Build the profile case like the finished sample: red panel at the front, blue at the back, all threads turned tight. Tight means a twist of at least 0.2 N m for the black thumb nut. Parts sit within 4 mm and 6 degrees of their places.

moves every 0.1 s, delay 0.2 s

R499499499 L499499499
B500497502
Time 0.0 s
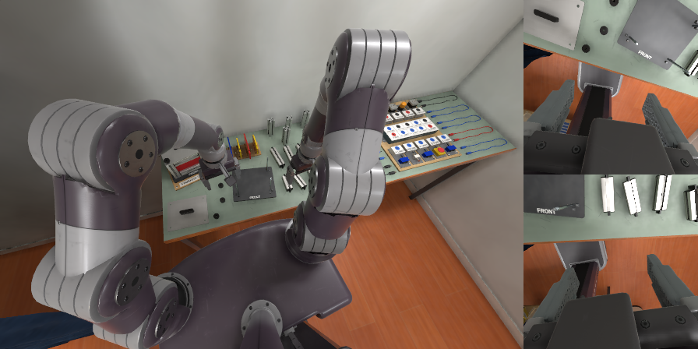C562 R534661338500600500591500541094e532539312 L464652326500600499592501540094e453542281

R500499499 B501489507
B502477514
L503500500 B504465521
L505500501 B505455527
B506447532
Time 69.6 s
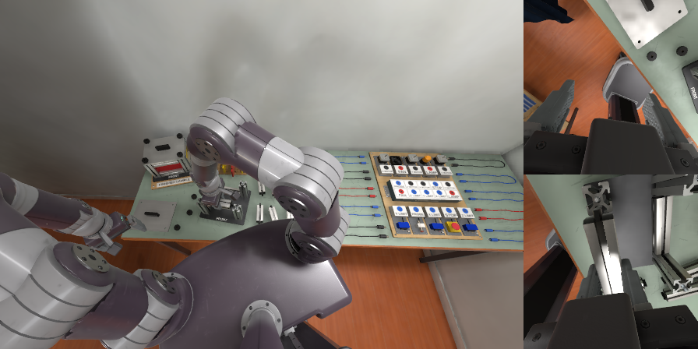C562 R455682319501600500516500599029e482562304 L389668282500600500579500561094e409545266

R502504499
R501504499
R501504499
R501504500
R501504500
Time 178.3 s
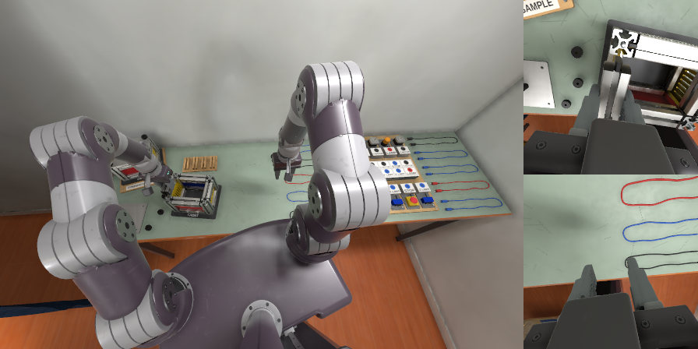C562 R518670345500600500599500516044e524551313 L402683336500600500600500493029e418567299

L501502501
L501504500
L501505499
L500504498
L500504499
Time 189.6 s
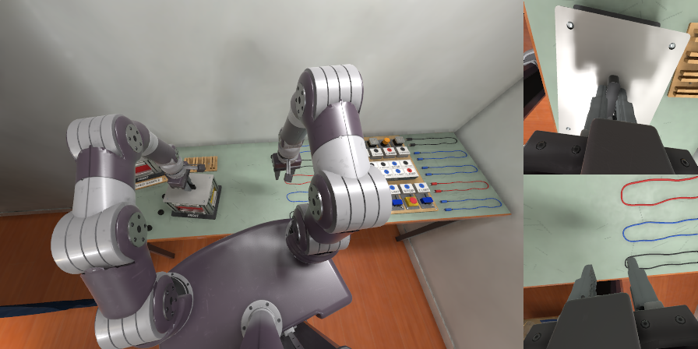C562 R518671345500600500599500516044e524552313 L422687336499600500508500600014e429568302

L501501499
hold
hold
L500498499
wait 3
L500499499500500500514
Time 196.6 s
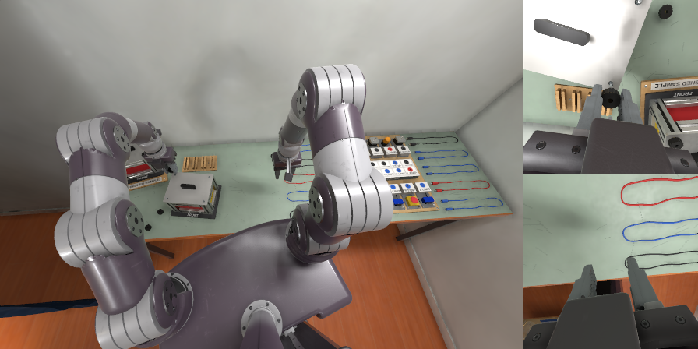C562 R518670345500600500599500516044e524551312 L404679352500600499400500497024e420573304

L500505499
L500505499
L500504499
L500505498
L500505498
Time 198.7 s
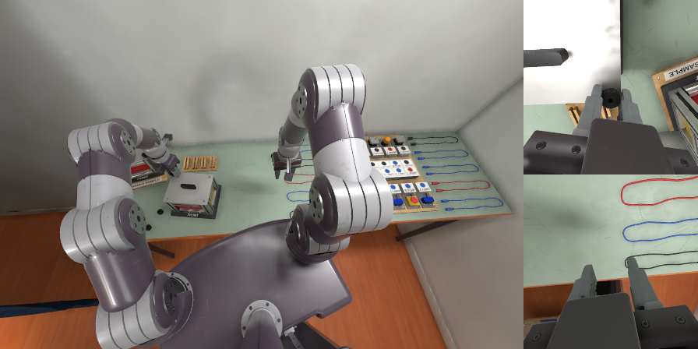C562 R518670345500600500599500516044e524551312 L404686352500600499414500550024e420577306

L500500498500561500500
L500500498500561500500
L500500499500560500500
L500500499500561501500
L500500499500560501500
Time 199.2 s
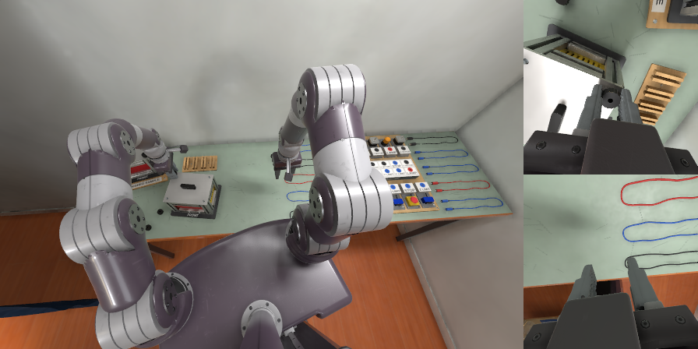C562 R518670345500600500599500516044e524551312 L404686351501600499507501600024e419578306

L500500499500561500500
L500500499500560500500
L500500499500561500500
L500500499500561500500
L500500499500561500500
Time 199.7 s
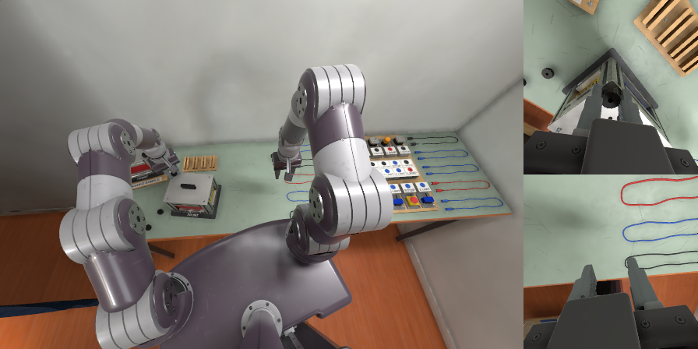C562 R518670345500600500599500516044e524551312 L404686351501600499592500539024e420578306

L500500499500561500500
L500500499500560500500
L500500500500560500500
L500500500501561500500
L500500500501561500500
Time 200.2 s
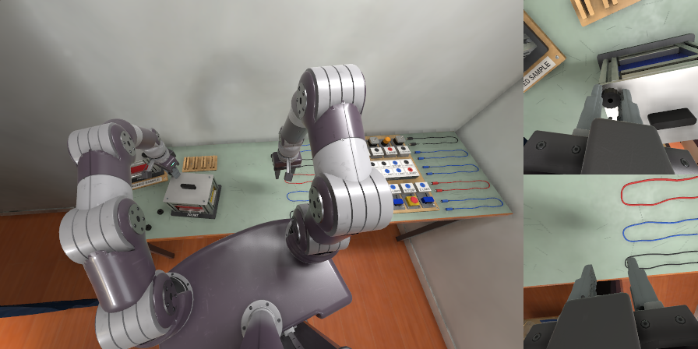C562 R518670345500600500599500516044e524551312 L404686351501600499583499445024e420578306

L500500500500560500500
L501500500500561500500
L501500500501561500500
L501500499501560500500
L501500499500560500500
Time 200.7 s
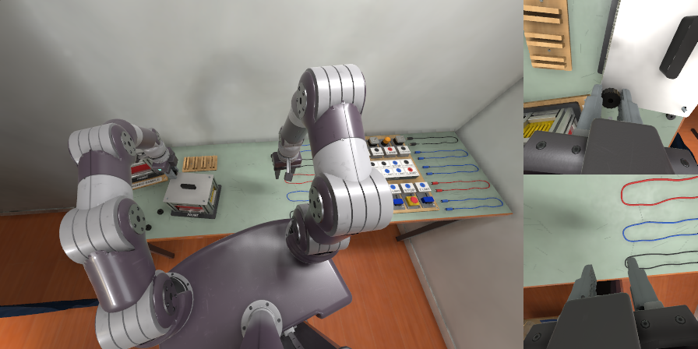C562 R518670345500600500599500516044e524551312 L404686352500600499476499403024e420578306

L501500499501553500510
L501499499501512500500
L501499499500467500500
L500498499500443500500
L500498499500439500500
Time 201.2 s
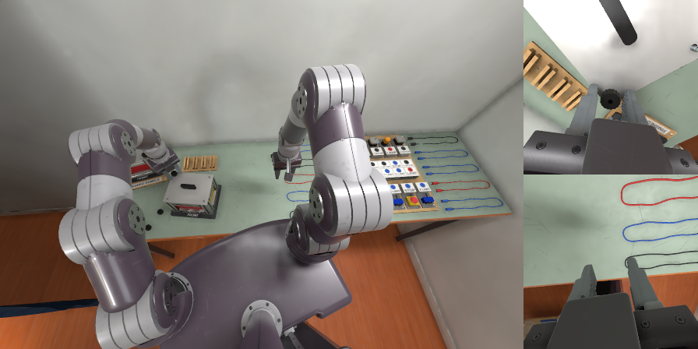C562 R518670345500600500599500516044e524551312 L404686351500600499439499421034e420578306

L500498499500438500500
L500499499500438500500
L500499499500439500500
L500499499500439500500
L500499499500438500500
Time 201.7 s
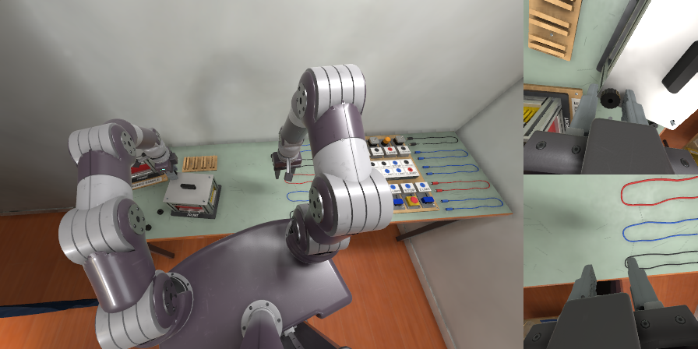C562 R518670345500600500599500516044e524551312 L404686351500600499534499406034e420578306

L500500499500439500500
L501499499500439500500
L501499498500439500500
L500499499501439500500
L500500499501439500500
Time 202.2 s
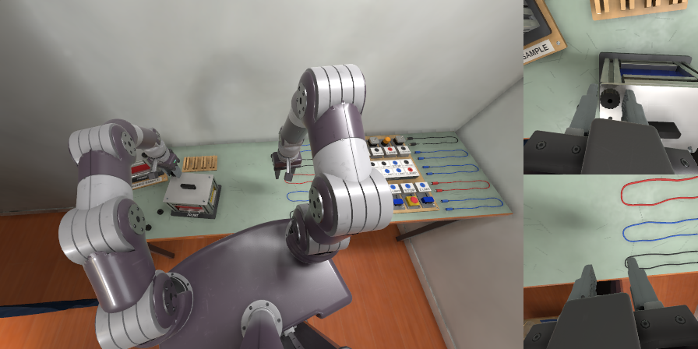C562 R518670345500600500599500516044e524551312 L404686351500600499599500490034e420578306

L500499499500439499500
L500499499500439499500
L500499499500438500500
L500500498500439500500
L500499499500439500500
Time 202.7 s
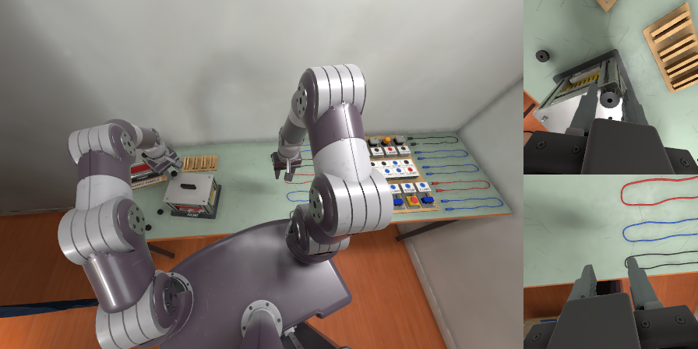C562 R518670345500600500599500516044e524551312 L404686351500600499543501590034e420578306

L500499499500438500500
L501499499500439500500
L500499499501439500500
L500499499501439500500
L500499499500438500500
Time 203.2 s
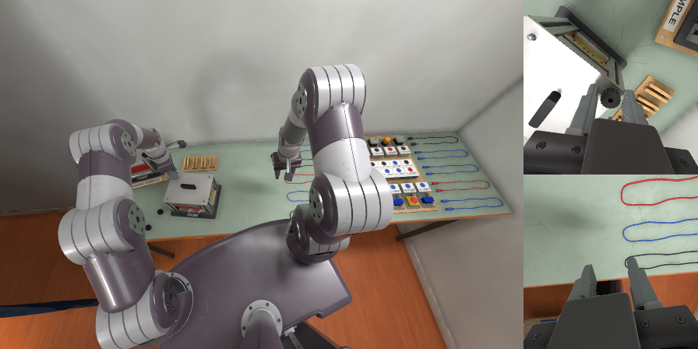C562 R518670345500600500599500516044e524551312 L404686351500600499438501578034e420578306

L500499499500439500500
L500499499500447500480
L500499499500488500500
L501499499500533500500
L501499499500557500500
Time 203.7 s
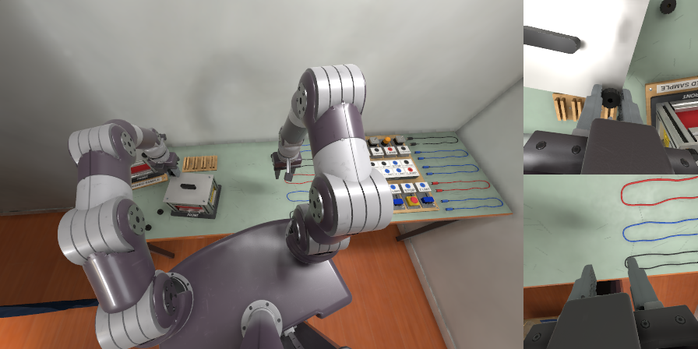C562 R518670345500600500599500516044e524551312 L404686351500600499400500506025e420578306

L500499499500561500500
L500499499500561500500
L500499499500561500500
L500499499500561500500
L500499499500562500500
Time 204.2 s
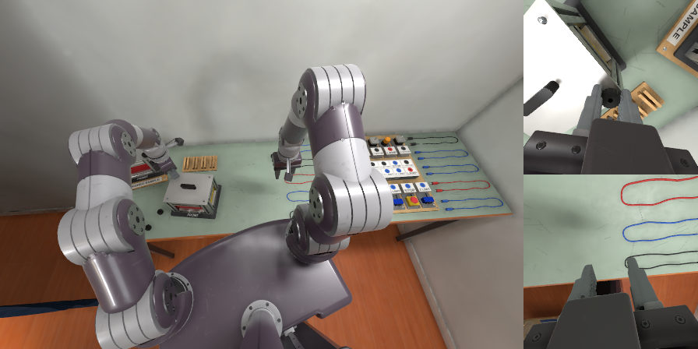C562 R518670345500600500599500516044e524551312 L404686351500600499458501591025e420578306

L500499499500562500500
L500499499500561500500
L500499499500561500500
L500499499500562500500
L500499499500562500500
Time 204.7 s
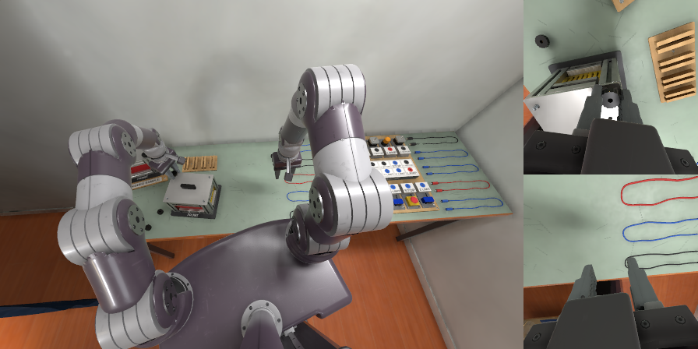C562 R518670345500600500599500516044e524551312 L404686351500600499563501578025e420578306

L500499499500561500500
L500499499500561500500
L501499499501562500500
L501500499501562500500
L501500499500562500500
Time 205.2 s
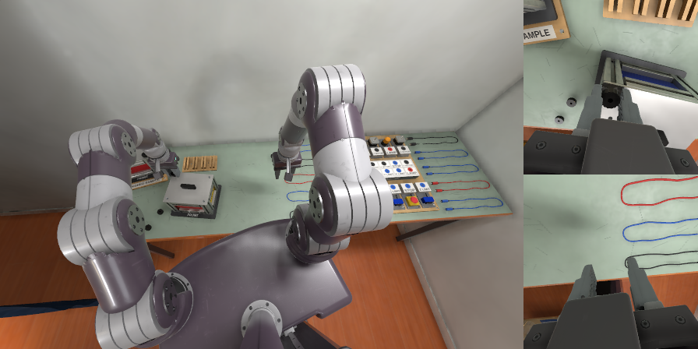C562 R518670345500600500599500516044e524551312 L404686351500600499597499477025e420578305

L501500499500561500500
L501500499500561500500
L501500499500561500500
L501500499500562500500
L501500499500561500500
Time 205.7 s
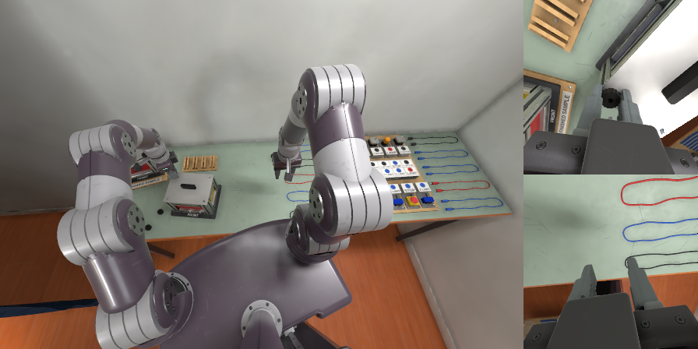C562 R518670345500600500599500516044e524551312 L404686351501600499521499402025e420578306

L501500499501561500500
L501500499501561500500
L501500499500558500500
L501500499500537500500
Le499497502
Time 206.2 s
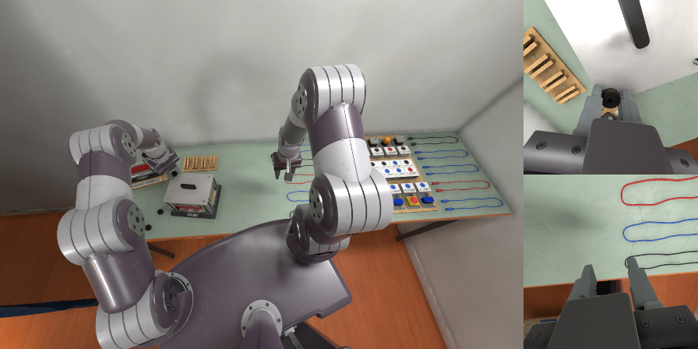C562 R518670345500600500599500516044e524551312 L404686351500600499423500437025e420578306

L501500499501502500500
hold
L501500499500500500500
hold
hold
L500499499500500500500
